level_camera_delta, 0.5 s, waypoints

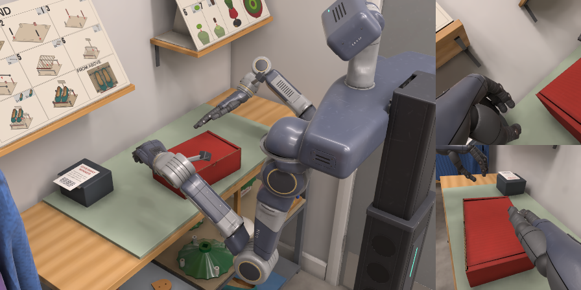R 33 913 1531, 0 87 -50, -99 -8 -15, 30, tips 55 104 74, 27 144 97, 5 154 102, -17 145 98, -39 121 88. L -188 889 1307, -25 84 49, 42 55 -72, 26, tips 15 -26 125, 21 -67 126, 4 -68 125, -12 -68 121, -28 -70 109. Base. Camera 1033, 0 53 85, 100 0 0

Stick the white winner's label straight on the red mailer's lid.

R557514524547485533499t501500500i500500500m500500500r500500500l500502497 L316524444534513517499t500500500i500500500m500500501r500500500l500500500 B500500500
